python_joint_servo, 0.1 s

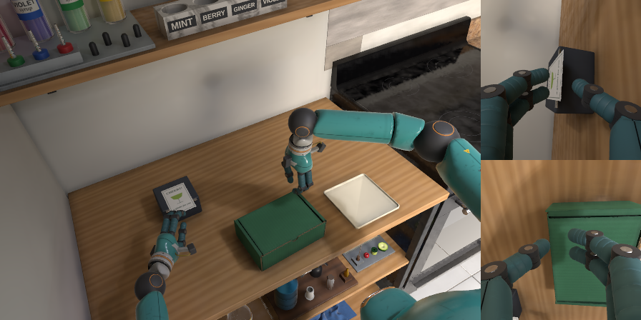R joints 104 39 -76 68 94 -89 -130, 582 -86 1019, 9 1 -100, -100 -1 -9, 20, tips 0 -21 146, 12 16 146, -12 17 147. L joints 42 48 -20 78 105 -28 -44, 682 242 966, 77 -61 -19, -25 0 -97, 25, tips 0 21 146, 12 -21 147, -12 -20 147. Torso joints 473. Base. Camera -3 349 1799, 66 -31 -68, -49 -87 -8
right.servo_j([1.807, 0.685, -1.324, 1.193, 1.648, -1.545, -2.264])
right.gripper.move(0.020)
right.move_thumb(0.000, -0.021, 0.146)
right.move_index(0.012, 0.016, 0.146)
right.move_middle(-0.012, 0.017, 0.147)
left.servo_j([0.735, 0.832, -0.354, 1.357, 1.837, -0.488, -0.771])
left.gripper.move(0.025)
left.move_thumb(0.000, 0.021, 0.146)
left.move_index(0.012, -0.021, 0.147)
left.move_middle(-0.012, -0.020, 0.147)
torso.move(0.473)
base.move(0.000, 0.000, 0.000)

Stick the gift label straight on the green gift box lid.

right.servo_j([1.807, 0.688, -1.323, 1.199, 1.648, -1.545, -2.260])
right.gripper.move(0.011)
right.move_thumb(0.000, -0.016, 0.146)
right.move_index(0.012, 0.011, 0.146)
right.move_middle(-0.012, 0.012, 0.147)
left.move_thumb(0.000, 0.022, 0.146)
left.move_index(0.012, -0.020, 0.147)
left.move_middle(-0.012, -0.021, 0.147)
